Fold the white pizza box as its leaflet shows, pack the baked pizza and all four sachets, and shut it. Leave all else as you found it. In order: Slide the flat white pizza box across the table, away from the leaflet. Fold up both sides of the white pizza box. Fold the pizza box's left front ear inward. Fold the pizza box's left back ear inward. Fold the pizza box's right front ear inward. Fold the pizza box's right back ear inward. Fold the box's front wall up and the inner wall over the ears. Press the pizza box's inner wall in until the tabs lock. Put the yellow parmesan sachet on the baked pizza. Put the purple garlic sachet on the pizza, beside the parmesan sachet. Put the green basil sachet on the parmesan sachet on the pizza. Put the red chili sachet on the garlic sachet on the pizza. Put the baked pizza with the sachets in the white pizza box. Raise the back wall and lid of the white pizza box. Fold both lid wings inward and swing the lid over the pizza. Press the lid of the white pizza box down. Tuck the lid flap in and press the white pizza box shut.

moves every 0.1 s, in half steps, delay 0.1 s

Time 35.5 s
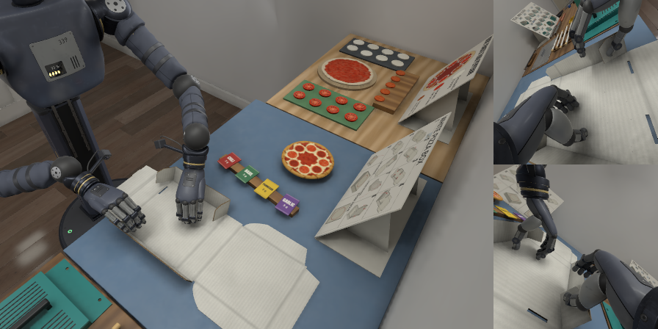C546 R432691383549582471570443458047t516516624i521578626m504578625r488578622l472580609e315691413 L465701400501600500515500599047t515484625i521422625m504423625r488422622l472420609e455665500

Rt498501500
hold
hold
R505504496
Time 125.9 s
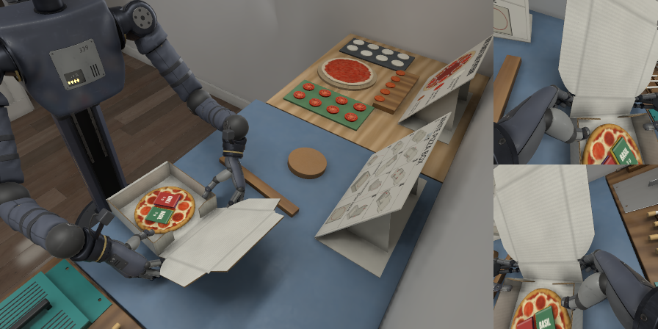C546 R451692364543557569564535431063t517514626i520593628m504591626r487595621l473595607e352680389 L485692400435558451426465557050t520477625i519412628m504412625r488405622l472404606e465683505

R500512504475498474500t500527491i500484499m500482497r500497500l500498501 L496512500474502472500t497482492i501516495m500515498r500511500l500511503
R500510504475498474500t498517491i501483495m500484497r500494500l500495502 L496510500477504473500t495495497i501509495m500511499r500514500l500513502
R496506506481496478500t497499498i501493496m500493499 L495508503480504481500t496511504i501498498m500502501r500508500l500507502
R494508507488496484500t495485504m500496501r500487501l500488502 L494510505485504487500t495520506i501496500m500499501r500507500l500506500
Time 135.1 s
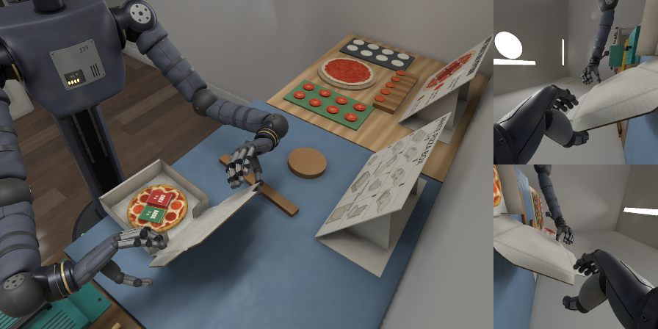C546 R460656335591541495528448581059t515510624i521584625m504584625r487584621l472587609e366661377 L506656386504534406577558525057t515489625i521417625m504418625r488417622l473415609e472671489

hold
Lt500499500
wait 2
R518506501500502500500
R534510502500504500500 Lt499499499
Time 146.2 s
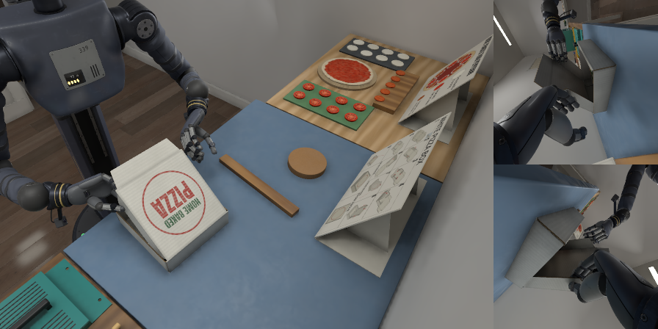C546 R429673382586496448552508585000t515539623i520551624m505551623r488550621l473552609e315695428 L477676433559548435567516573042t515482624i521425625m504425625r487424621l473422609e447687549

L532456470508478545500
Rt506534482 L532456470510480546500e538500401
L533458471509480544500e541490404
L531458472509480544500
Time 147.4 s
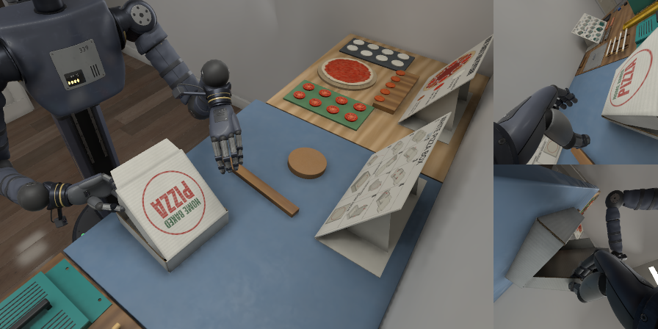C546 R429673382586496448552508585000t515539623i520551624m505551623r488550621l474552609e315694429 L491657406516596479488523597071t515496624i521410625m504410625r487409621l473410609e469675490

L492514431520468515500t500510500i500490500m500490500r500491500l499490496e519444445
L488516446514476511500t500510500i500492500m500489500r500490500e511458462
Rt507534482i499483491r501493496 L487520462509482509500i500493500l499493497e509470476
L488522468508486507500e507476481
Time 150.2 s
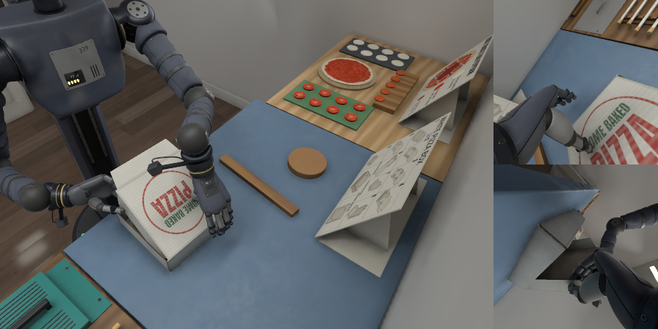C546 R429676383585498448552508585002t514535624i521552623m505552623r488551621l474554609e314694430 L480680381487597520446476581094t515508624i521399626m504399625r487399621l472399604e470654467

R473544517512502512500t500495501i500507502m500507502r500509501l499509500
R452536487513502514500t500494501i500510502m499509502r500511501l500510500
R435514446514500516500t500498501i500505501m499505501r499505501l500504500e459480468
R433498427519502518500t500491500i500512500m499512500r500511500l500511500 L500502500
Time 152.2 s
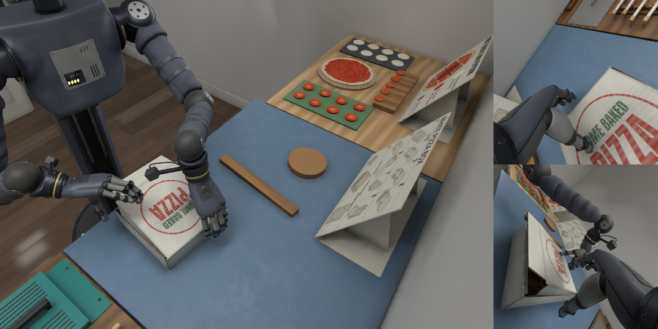C546 R429673383553583485583452528094t515492624i521601625m504601625r488602622l473600605e328691408 L476688384487597520447476581094t515507624i521399626m504399625r487399621l472399604e469660471

R523498531521512503500 L497508503
R515502528516508501500
R512502525512506501500
R508504523510506502500 L496504502497500499500
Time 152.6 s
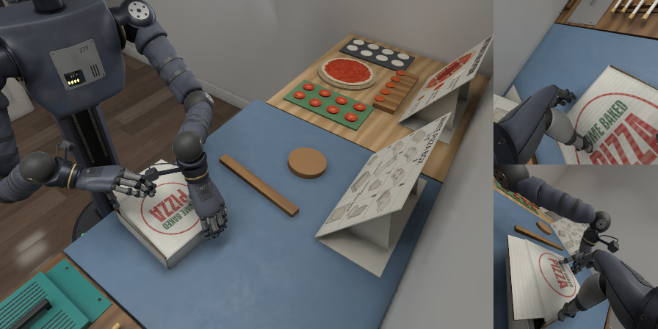C546 R434672390551586495586450512096t515488623i521606624m504606625r488607622l473602604e335693412 L476689384487597520447476581094t515507624i521399626m504399625r487399621l472399604e469661471

R508504523512504501500
R509504524512504501500 L499504503t502500500
R508504523510506502500e506504513 L499504503
R509504524510506502500e501502506
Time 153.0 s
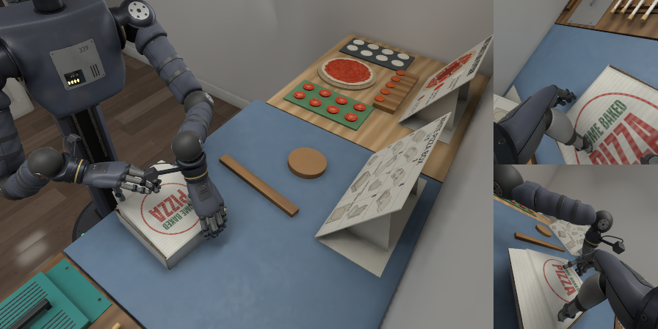C546 R436673395549587501587451504096t515488623i521606624m504606625r488607622l473602604e337695416 L476689385487597519447477581094t515507624i521399626m504399625r487399621l472399604e469661472

R509504524510504502500e499500503 L498504501497500499500
R510504522512504501500e499500503 L498504501497500497500t502501500
R510506522512506501500e500502504 L496504502
R508506523510506502500e500502504
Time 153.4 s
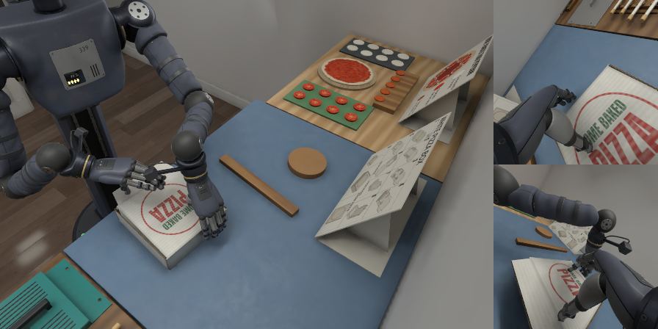C546 R438674401548587506588452497096t515488623i521606624m504606625r488607622l473602604e338695417 L475690385488597518446478582094t515507624i521399626m504399625r487399621l472399604e469662472

R507506525509504500500e497502503
R510512535507502501500e489500501
R512522545504502500500e485500507
R510518535e490502511
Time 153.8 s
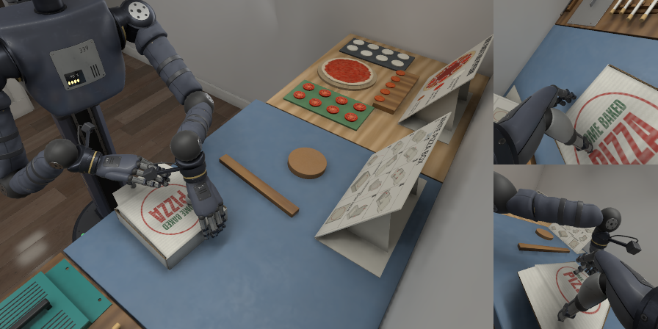C546 R440676407547587510588453491096t515488623i521606624m504606625r488607622l473602604e337695418 L475690385488598518446478582094t515507624i521399626m504399625r487399621l472399604e469662472

hold
hold
hold
hold
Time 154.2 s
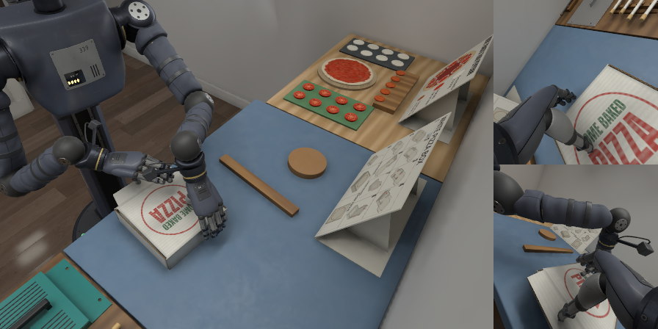C546 R442678411548587511588453490096t515488623i521606624m504606625r488607622l473602604e335696419 L475690385488598518446478582095t516508624i521399626m504399625r487399621l472399604e469663473

R492508510 L494500511501498502500
R486516517500498500500 L489498518503498503500
R486526517 L492496512509498505500t500499500e506490499
R490532511 L497494503511500506500t499499500e510476489
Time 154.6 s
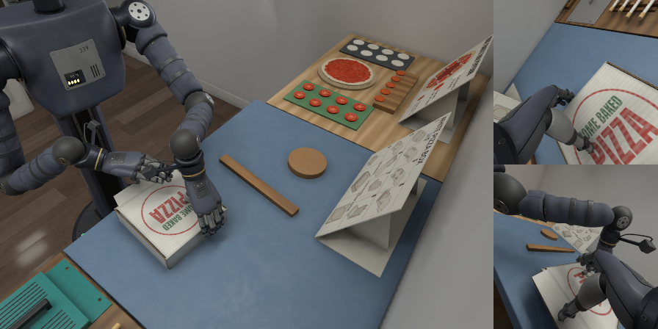C546 R440681414548587511588453491096t514488623i521606624m504606625r488607622l473602604e333696421 L473690387486597520446476581095t517508624i521399625m504399625r487399621l472399604e469663474

R492536506t501499500 L501496497509500505500
R494538505 L501498497506500504500e507484492
R499536503t501498499 L500498500503500503500i500502500e507488497
R502534499
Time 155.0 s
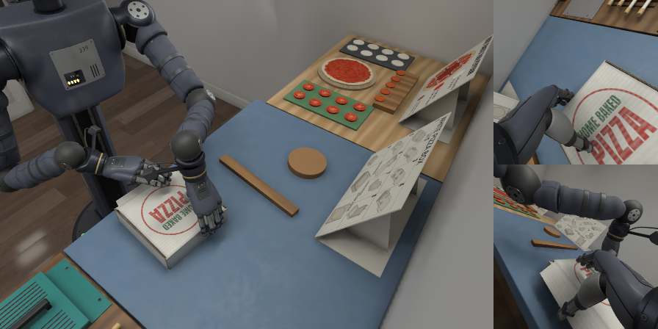C546 R438687415547588511588454491096t517487623i521606624m504606625r488607622l472602604e327696424 L473689387483595526447469579094t516507624i521398625m504399625r487399621l472399604e470659471

R503520497 L500498500
R502508499500500500500t498502501 Li500503501
Rt498503501 Li500504501
R502502499t497503501
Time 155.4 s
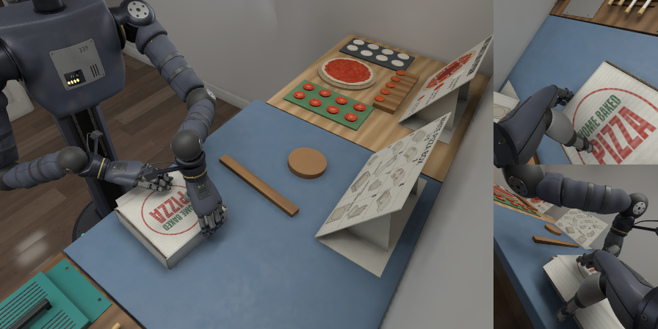C546 R438691415547588511588454491096t517486623i521606624m504606625r488607622l472602604e325696425 L473689388483595526447469579094t516507624i521397625m504399625r487399621l472399604e471658471

L500500500i500504501
Rt496502500
R506498493 L499500498501500502500
R514492487 L501498497504500505500i501504502
R518484483 L503496497510500507500
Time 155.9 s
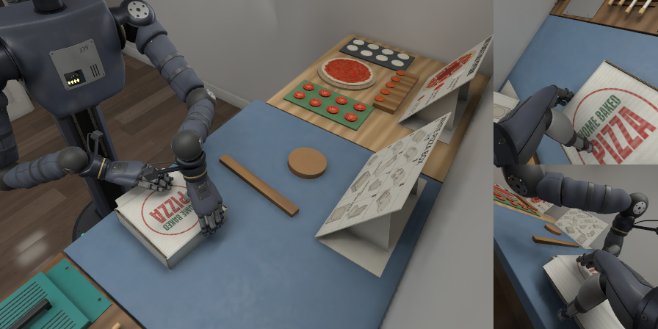C546 R439691415547588511588454490096t516487623i521606624m504606625r488607622l472602603e326696425 L474689387482595526447468578094t516507624i520398625m504399625r487399621l472399604e471658471

R518474483 L503496497513500509500i501507502
R516468486t495504501 L498496496516502510500i501510503m500502500
R514466487t493505501 L497496497516502510500i501512503m500503500
R517468485t492507502 L496496500513502509500i502514504
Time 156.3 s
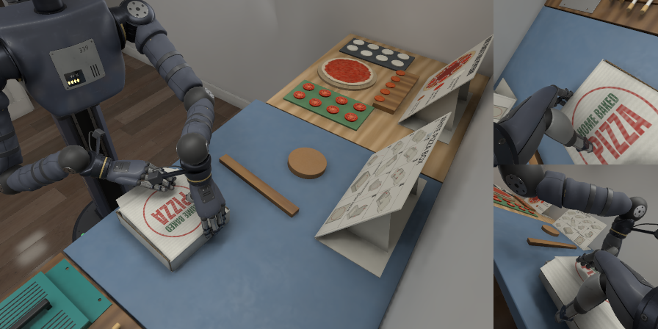C546 R442686412547588511588454490096t519484622i521606624m504606625r488607622l472602603e331696421 L475688386477591534448459575096t516507624i520393623m504396625r487399621l472399604e470653466

R520472482t491509502 L496498500510502508500i502515504m501505501
R523480478t491511503 L495500503507502506500i502517504m501506501
R525488477t493512503 L495500503i501516504m501505501
R519494484t495510502 Lm500501500
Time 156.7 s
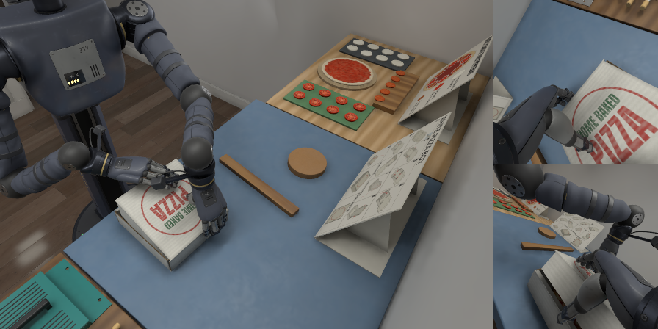C546 R445681409547588511588454490096t514486622i521606624m504606625r488607622l472602603e337695417 L475687386473587540450451572094t516507624i521398625m504399625r487399621l472399604e468650462

Rt497508501 Lm500498500
Rt499506501 Li501508501
Rt500503501 Li501506501
Rt501501500 Lt499499501i501504501
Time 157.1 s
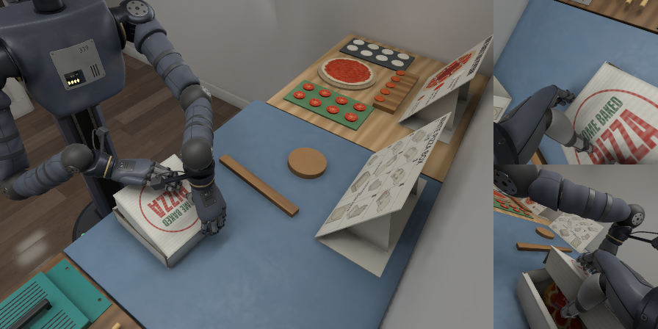C546 R447680407547588511588454490096t511494624i521606624m504606625r488607622l472603603e339695415 L474687386472587541451451572092t515508624i521404627m504399626r487399621l472399604e468650462

Rt501500500 Li500503500
Rt501500499 Li500502500
Rt501500499
Lt500499500i500501500
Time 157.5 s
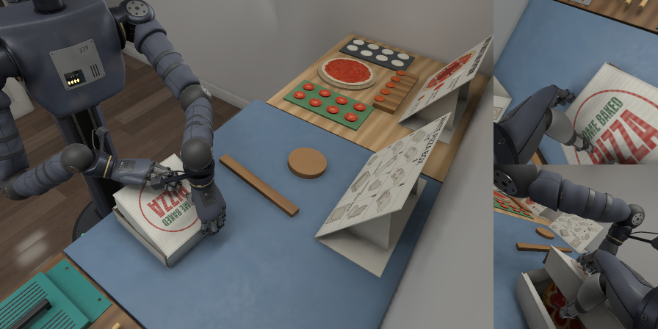C546 R447680407547588511588454490096t514492623i521606624m504606625r488607622l472603603e339695415 L474687386472587541451451572092t515508624i521404626m504399626r487399621l472399604e468650462

Rt499501500 Li500500501
Rt499501501 Li500499500
L500500500
R501500497 Li500499499
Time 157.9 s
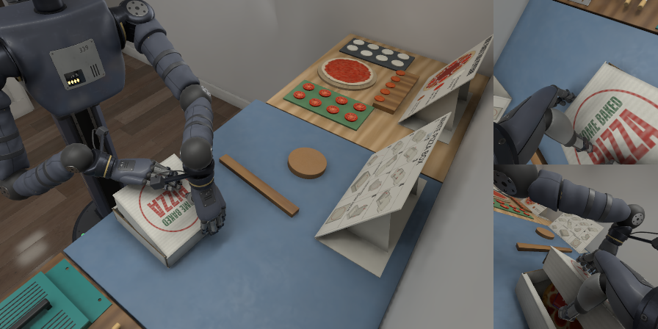C546 R447680407547588511588454490096t516491623i521606624m504606625r488607622l472603603e339695415 L474687386472587541451451572092t515507624i521402626m504399626r487399621l472399604e468650462

R500500500 L501502502497500499500
R495500503t499502500 L498504505493498494500t500501500i500499500e513512518
R492500506500498500500 L495506509488498492500i500499500
R492498506500496500500 L492508512487498491500i500499500e519524535
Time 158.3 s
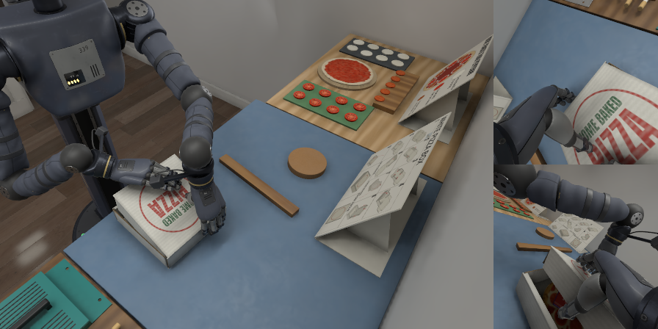C546 R447680407547587511588454491096t516491623i521606624m504606625r488607622l472603603e339695415 L474687386474588539450453573093t515507624i521400626m504399626r487399621l472399604e469651464

R491498509 L491510513486498489500e519524537
R490498507500498500500 L492514512486498489500t502497501i500499500
R488498508500498500500t498503501 L494516511484498490500t502496502
R487496510 L494516511484500490500
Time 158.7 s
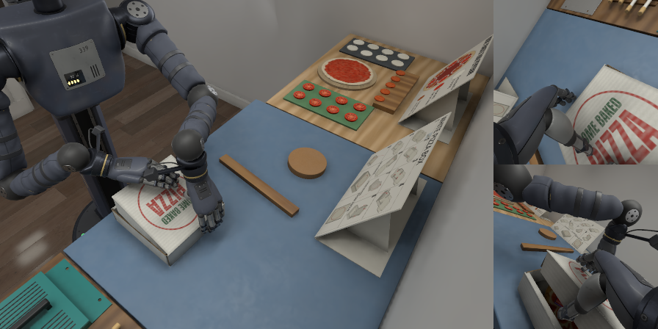C546 R445680409547587512588454492096t517490623i521606624m504606625r488607622l472603603e337695416 L473687388480593529446464576096t514511623i521399626m504399626r487399621l472399604e473655470

R486494513t497503501 L497514508484500490500t502495502
R486492513t497503500 L498512505487500491500
R484492514t499499500e492502512 L497510503487500491500
R483490515t501496500 L497510503487500491500t500496501
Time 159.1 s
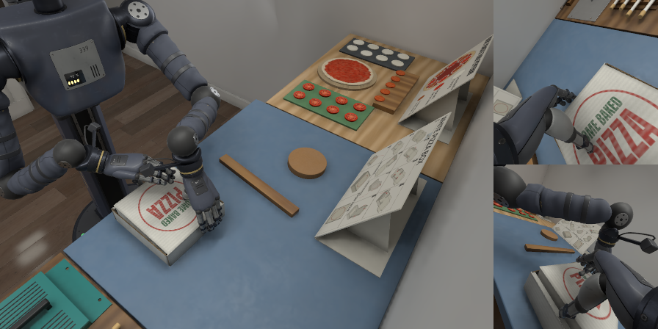C546 R442679411547587512588453493096t514492623i521606624m504606625r488607622l472603603e334695417 L472690389486597519444476579094t516508624i521399626m504399626r487399621l472399604e474660476

R485490511 L497510503490500492500
R494496505t501498500
hold
Lt500497500
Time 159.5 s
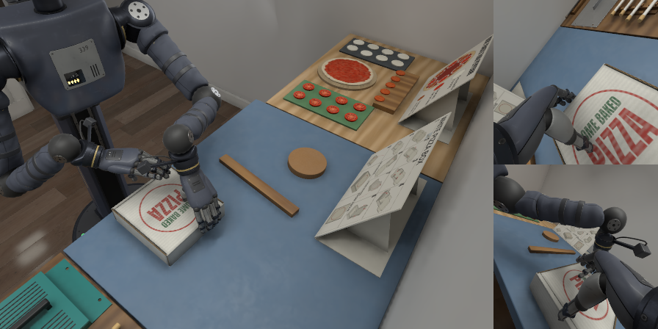C546 R439677414547587512588453493096t515488623i521606624m504606625r488607622l472603603e333695418 L472690390491599513443484581094t515507625i521399626m504399626r487399621l472399604e474662479

hold
R496494495 L504500500497500499500
R482484480 L507484497494500496500
R468476460 L512468503490502493500
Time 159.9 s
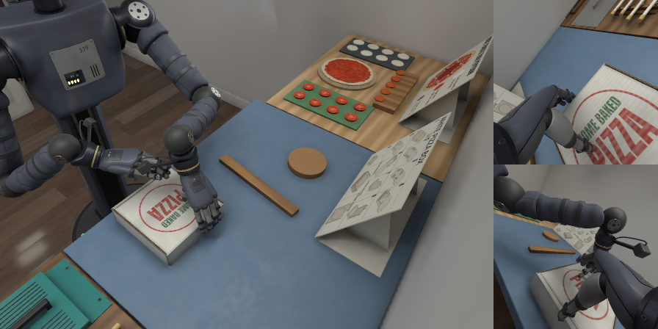C546 R438677413547587512588454493096t515488623i521606624m504606625r488607622l472603603e333695418 L472690390491599513443484581094t515507624i521399626m504399626r487399621l472399604e474662480

R460472443500500504500 L518452525490504492500t500500501
R458470433499498507500 L521444550488508492500t500502500
R457470427500498509500e481470440 L524440570488510492500t500502500
R458470423500500509500e482468442 L525440579488512492500
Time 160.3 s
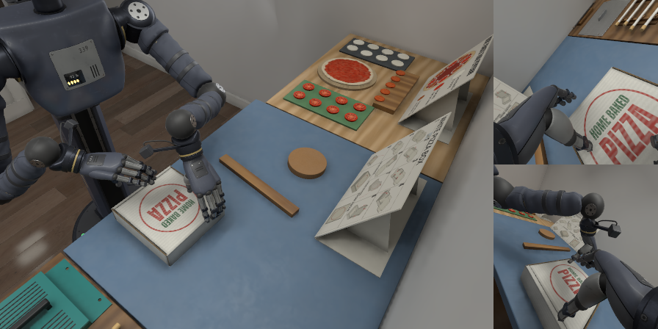C546 R430671402545589512589456493096t515488623i521606624m504606625r488607622l472603603e328691407 L476681394496600505445494583092t515506625i521399626m504399626r487399621l472399604e479661486

R457472421501500511500e482466442 L526440580488512492500t500501500
R457472421501498511500 L526440580489512494500
R457472421500498509500 L526438580489512494500
R464476433500498509500 L520448568490512493500
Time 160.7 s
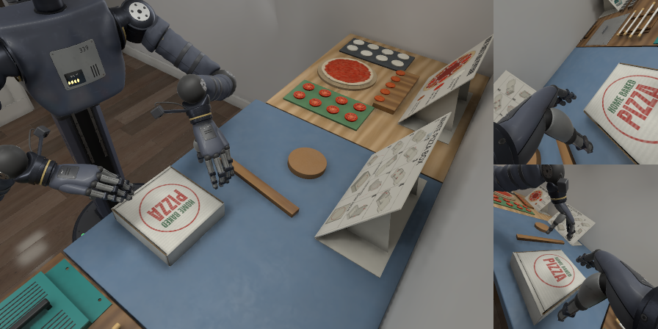C546 R420665385538592513593463494096t515488623i521606624m504606625r488607622l472603603e324684395 L482668411503600495453506588094t515507624i521399626m504399626r487399621l472399604e487660504

R481486465 L511472537
hold
hold
R500500500
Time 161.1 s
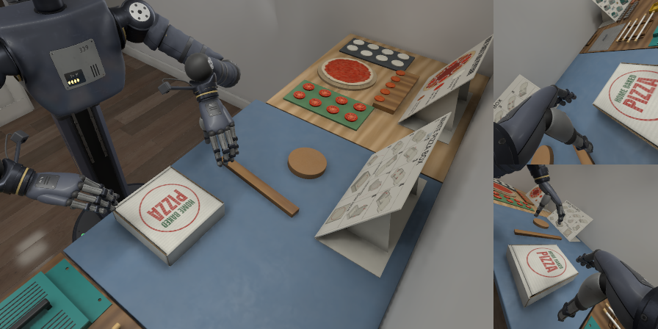C546 R415662376534593513594466495096t515488623i521606624m504606625r488607622l472603603e322679389 L484660421505599490458511590094t515507624i521399626m504399626r487399621l472399604e489657514

hold
hold
hold
hold
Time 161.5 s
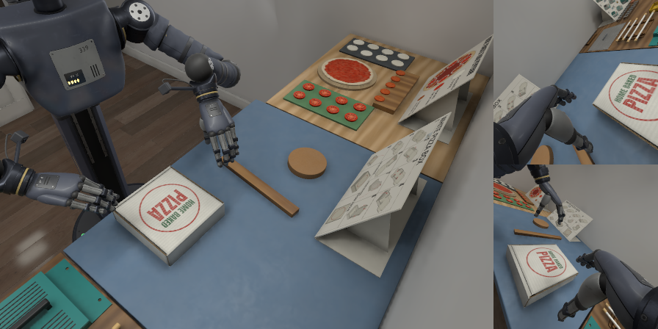C546 R415662376534593513594466495096t515488623i521606624m504606625r488607622l472603603e322679389 L484661420505599490458511590094t515507624i521399626m504399626r487399621l472399604e489657513

hold
hold
hold
hold
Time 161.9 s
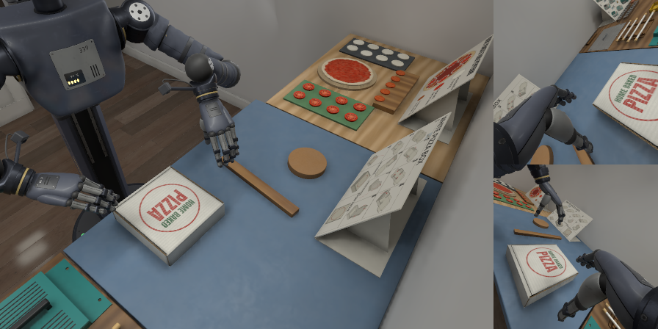C546 R415662376534593513594466495096t515488623i521606624m504606625r488607622l472603603e322679389 L484661420505599490457511590094t515507624i521399626m504399626r487399621l472399604e489657513

hold
hold
hold
hold
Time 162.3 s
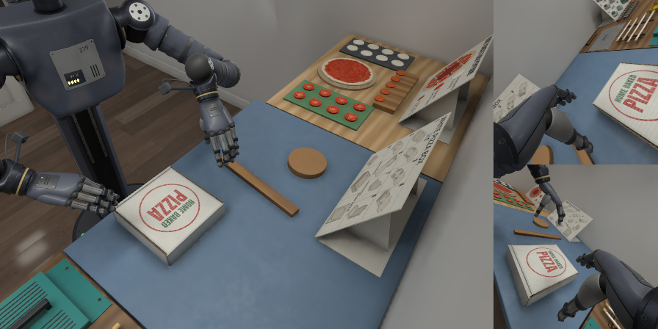C546 R415662376534593513594466495096t515488623i521606624m504606625r488607622l472603603e322679389 L484661420505599490457511590094t515507624i521399626m504399626r487399621l472399604e489657513

done
